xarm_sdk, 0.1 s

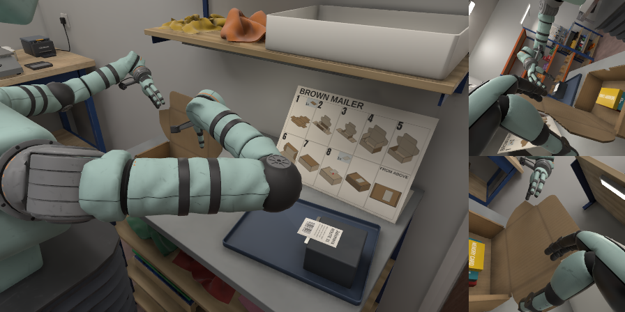R 509 -62 993, 22 22 -95, 62 72 31, 69, tips 12 -1 105, 18 81 106, 4 80 105. L 575 200 999, 9 -55 -83, 43 77 -47, 81, tips 13 9 104, 18 -87 105, 4 -87 105. Base. Camera -60 -647 1415, 66 53 -52, 62 -78 -1
right.set_servo_cartesian([509.3, -61.7, 993.1, 161.8, 1.0, 138.9])
right.set_gripper_position(732)
right.move_thumb(12.4, -1.4, 104.7)
right.move_index(17.6, 80.7, 105.5)
right.move_middle(3.6, 80.5, 105.2)
left.set_servo_cartesian([575.2, 200.5, 998.6, -150.6, 17.9, 160.4])
left.set_gripper_position(850)
left.move_thumb(12.7, 8.9, 103.8)
left.move_index(17.7, -87.3, 104.8)
left.move_middle(3.8, -87.5, 105.5)
base.move(0.0, 0.0, 0.0)

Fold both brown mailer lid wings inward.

right.set_servo_cartesian([513.9, -63.2, 997.4, 159.1, 2.7, 147.4])
right.set_gripper_position(751)
right.move_thumb(12.4, -3.2, 104.7)
right.move_index(17.6, 80.8, 105.6)
right.move_middle(3.6, 81.2, 105.2)
left.set_servo_cartesian([575.3, 200.6, 998.6, -150.6, 17.8, 160.4])
left.move_thumb(12.7, 8.7, 104.4)
left.move_index(18.2, -87.7, 104.9)
left.move_middle(3.8, -87.7, 105.5)
base.move(0.0, -0.1, 0.0)
